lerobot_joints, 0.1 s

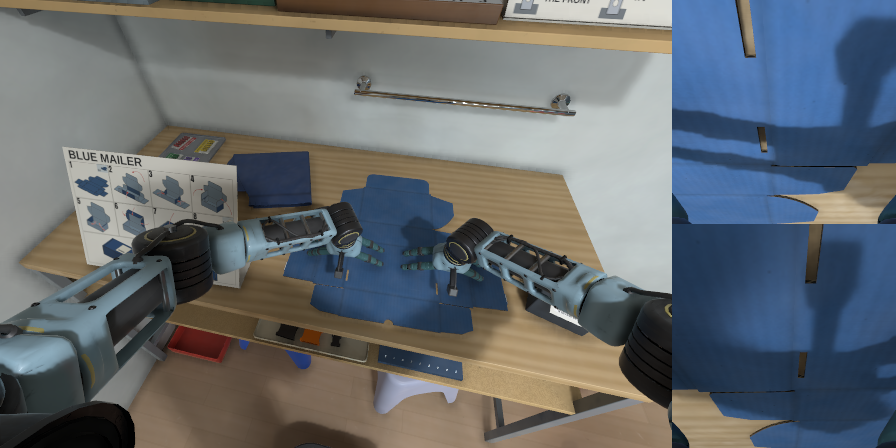R joints 65 22 -96 60 61 -51 -42, 610 -146 835, 34 2 -94, -6 100 0, 112, tips 18 -93 114, 19 94 114, -19 92 115, -19 -92 115. L joints 58 17 -84 61 47 -60 -33, 595 104 835, 35 2 -94, -6 100 0, 112, tips 18 93 114, 19 -93 114, -19 -92 115, -19 92 115. Torso joints 799. Base. Camera 130 17 1496, 64 16 -75, 24 -97 0
{"right_j1.pos": 65.4, "right_j2.pos": 22.0, "right_j3.pos": -96.3, "right_j4.pos": 59.9, "right_j5.pos": 60.6, "right_j6.pos": -50.6, "right_j7.pos": -42.4, "right_grip.pos": 100, "right_thumb_x.pos": 18.0, "right_thumb_y.pos": -92.8, "right_thumb_z.pos": 114.1, "right_index_x.pos": 18.6, "right_index_y.pos": 93.7, "right_index_z.pos": 113.8, "right_middle_x.pos": -18.6, "right_middle_y.pos": 91.7, "right_middle_z.pos": 115.0, "right_ring_x.pos": -18.6, "right_ring_y.pos": -91.7, "right_ring_z.pos": 115.0, "left_j1.pos": 58.2, "left_j2.pos": 17.3, "left_j3.pos": -84.4, "left_j4.pos": 61.5, "left_j5.pos": 46.6, "left_j6.pos": -59.9, "left_j7.pos": -32.7, "left_grip.pos": 100, "left_thumb_x.pos": 18.1, "left_thumb_y.pos": 92.8, "left_thumb_z.pos": 114.4, "left_index_x.pos": 18.6, "left_index_y.pos": -93.2, "left_index_z.pos": 114.1, "left_middle_x.pos": -18.6, "left_middle_y.pos": -91.7, "left_middle_z.pos": 115.2, "left_ring_x.pos": -18.6, "left_ring_y.pos": 91.8, "left_ring_z.pos": 115.2, "t1.pos": 798.7, "forward.pos": 0.0, "left.pos": 0.0, "turn_left.pos": 0.0}

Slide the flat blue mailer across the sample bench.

{"right_j1.pos": 65.2, "right_j2.pos": 26.8, "right_j3.pos": -99.1, "right_j4.pos": 72.9, "right_j5.pos": 54.3, "right_j6.pos": -52.7, "right_j7.pos": -30.9, "right_grip.pos": 100, "right_thumb_x.pos": 19.5, "right_thumb_y.pos": -89.9, "right_thumb_z.pos": 117.0, "right_index_x.pos": 18.6, "right_index_y.pos": 95.6, "right_index_z.pos": 111.9, "right_middle_x.pos": -18.6, "right_middle_y.pos": 91.7, "right_middle_z.pos": 114.9, "right_ring_x.pos": -18.6, "right_ring_y.pos": -91.7, "right_ring_z.pos": 114.9, "left_j1.pos": 56.5, "left_j2.pos": 25.0, "left_j3.pos": -86.2, "left_j4.pos": 74.8, "left_j5.pos": 43.9, "left_j6.pos": -61.8, "left_j7.pos": -27.0, "left_grip.pos": 100, "left_thumb_x.pos": 19.2, "left_thumb_y.pos": 91.7, "left_thumb_z.pos": 115.4, "left_index_x.pos": 18.6, "left_index_y.pos": -90.0, "left_index_z.pos": 116.3, "left_middle_x.pos": -18.6, "left_middle_y.pos": -92.0, "left_middle_z.pos": 114.7, "left_ring_x.pos": -18.6, "left_ring_y.pos": 92.0, "left_ring_z.pos": 114.7, "t1.pos": 798.4, "forward.pos": -0.1, "left.pos": 0.0, "turn_left.pos": 0.0}
